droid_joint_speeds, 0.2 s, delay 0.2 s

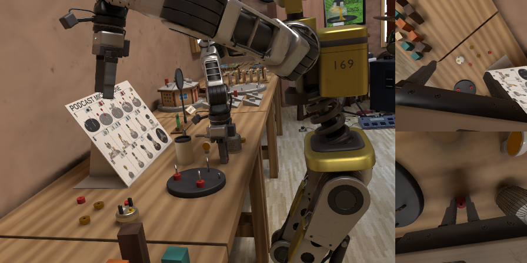R joints 91 19 -120 122 -105 64 -74, 283 -50 834, 0 0 -100, 0 -100 0, 21. L joints 133 58 -110 103 -81 99 -102, 444 323 1148, 22 17 -96, 62 -79 0, 110. Torso joints 419. Base. Camera 29 1023 1256, 28 -92 -28, -96 -26 -13

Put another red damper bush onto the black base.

[0.31, 0.01, 0.29, 0.14, 0.45, 0.19, -0.19, 0.90, 0.00, 0.00, 0.00, 0.00, 0.00, 0.00, 0.00, 0.00, 0.000, 0.000, 0.000, 0.00]
